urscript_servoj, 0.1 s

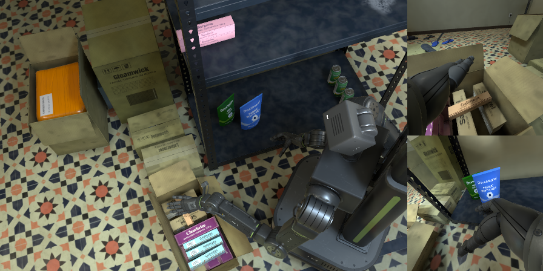R joints -41 14 -12 132 -12 -38 94, 330 -134 290, 47 65 -59, 69 -69 -21, 81, tips 13 -10 103, 18 89 104, 3 90 105, -11 90 102, -24 88 86. L joints 8 12 -7 87 -8 -45 79, 586 245 247, 49 -38 -79, -63 -78 -1, 24, tips 47 -87 63, 22 -120 81, 4 -127 88, -15 -122 82, -34 -104 72. Torso joints 222. Camera 90 670 1998, 29 -37 -88, -87 -48 -9
servoj([-0.7106, 0.2398, -0.2170, 2.3077, -0.2057, -0.6598, 1.6372]) # right
rq_move(0) # right
set_thumb([0.013, -0.010, 0.103]) # right
set_index([0.018, 0.089, 0.104]) # right
set_middle([0.003, 0.090, 0.105]) # right
set_ring([-0.011, 0.090, 0.102]) # right
set_little([-0.024, 0.088, 0.086]) # right
servoj([0.1403, 0.2076, -0.1294, 1.5157, -0.1444, -0.7870, 1.3806]) # left
rq_move(179) # left
set_thumb([0.047, -0.087, 0.063]) # left
set_index([0.022, -0.120, 0.081]) # left
set_middle([0.004, -0.127, 0.088]) # left
set_ring([-0.015, -0.122, 0.082]) # left
set_little([-0.034, -0.104, 0.072]) # left
set_torso([0.222])

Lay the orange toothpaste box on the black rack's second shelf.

servoj([-0.7107, 0.2400, -0.2170, 2.3096, -0.2054, -0.6616, 1.6370]) # right
servoj([0.1342, 0.2076, -0.1351, 1.5129, -0.1770, -0.7795, 1.4618]) # left
set_middle([0.004, -0.129, 0.085]) # left
set_ring([-0.015, -0.121, 0.082]) # left
